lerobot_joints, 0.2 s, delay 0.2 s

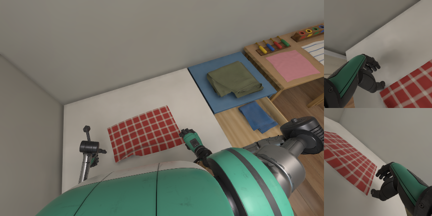R joints 51 73 -120 130 -50 -62 118, 301 -196 883, 43 8 -90, 89 17 43, 42, tips 15 19 124, 21 76 125, 4 75 125, -13 75 121, -28 77 109. L joints 0 26 -14 114 4 -106 112, 378 271 881, 13 -29 -95, 3 -95 30, 42, tips 15 -18 124, 21 -75 125, 4 -75 125, -12 -76 122, -27 -78 109. Torso joints 382. Base. Camera 45 -62 1714, 51 -8 -86, -30 -95 -9
{"right_j1.pos": 50.6, "right_j2.pos": 73.1, "right_j3.pos": -120.3, "right_j4.pos": 130.3, "right_j5.pos": -50.2, "right_j6.pos": -61.5, "right_j7.pos": 117.6, "right_grip.pos": 44, "right_thumb_x.pos": 15.1, "right_thumb_y.pos": 18.5, "right_thumb_z.pos": 124.4, "right_index_x.pos": 20.9, "right_index_y.pos": 75.6, "right_index_z.pos": 125.2, "right_middle_x.pos": 3.9, "right_middle_y.pos": 75.0, "right_middle_z.pos": 125.1, "right_ring_x.pos": -12.7, "right_ring_y.pos": 75.5, "right_ring_z.pos": 121.4, "right_little_x.pos": -28.0, "right_little_y.pos": 77.2, "right_little_z.pos": 108.9, "left_j1.pos": -0.5, "left_j2.pos": 26.1, "left_j3.pos": -14.3, "left_j4.pos": 114.1, "left_j5.pos": 4.2, "left_j6.pos": -106.4, "left_j7.pos": 112.3, "left_grip.pos": 44, "left_thumb_x.pos": 15.0, "left_thumb_y.pos": -18.3, "left_thumb_z.pos": 124.4, "left_index_x.pos": 21.1, "left_index_y.pos": -75.1, "left_index_z.pos": 125.4, "left_middle_x.pos": 3.8, "left_middle_y.pos": -75.2, "left_middle_z.pos": 125.4, "left_ring_x.pos": -12.4, "left_ring_y.pos": -75.8, "left_ring_z.pos": 121.7, "left_little_x.pos": -27.3, "left_little_y.pos": -77.7, "left_little_z.pos": 109.0, "t1.pos": 382.3, "forward.pos": 0.0, "left.pos": 0.0, "turn_left.pos": 0.0}

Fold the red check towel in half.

{"right_j1.pos": 56.1, "right_j2.pos": 72.2, "right_j3.pos": -115.6, "right_j4.pos": 129.8, "right_j5.pos": -35.0, "right_j6.pos": -54.6, "right_j7.pos": 109.8, "right_grip.pos": 43, "right_thumb_x.pos": 15.3, "right_thumb_y.pos": 17.7, "right_thumb_z.pos": 124.4, "right_index_x.pos": 20.8, "right_index_y.pos": 75.5, "right_index_z.pos": 125.2, "right_middle_x.pos": 3.9, "right_middle_y.pos": 74.9, "right_middle_z.pos": 125.0, "right_ring_x.pos": -12.6, "right_ring_y.pos": 75.8, "right_ring_z.pos": 121.6, "right_little_x.pos": -27.9, "right_little_y.pos": 77.2, "right_little_z.pos": 108.9, "left_j1.pos": 5.5, "left_j2.pos": 28.9, "left_j3.pos": -19.7, "left_j4.pos": 111.5, "left_j5.pos": 4.5, "left_j6.pos": -104.1, "left_j7.pos": 102.0, "left_grip.pos": 44, "left_thumb_x.pos": 14.8, "left_thumb_y.pos": -17.6, "left_thumb_z.pos": 124.6, "left_index_x.pos": 21.1, "left_index_y.pos": -74.9, "left_index_z.pos": 125.4, "left_middle_x.pos": 3.8, "left_middle_y.pos": -75.5, "left_middle_z.pos": 125.5, "left_ring_x.pos": -12.4, "left_ring_y.pos": -75.9, "left_ring_z.pos": 121.7, "left_little_x.pos": -27.2, "left_little_y.pos": -77.7, "left_little_z.pos": 109.0, "t1.pos": 382.3, "forward.pos": 0.1, "left.pos": 0.1, "turn_left.pos": 0.0}
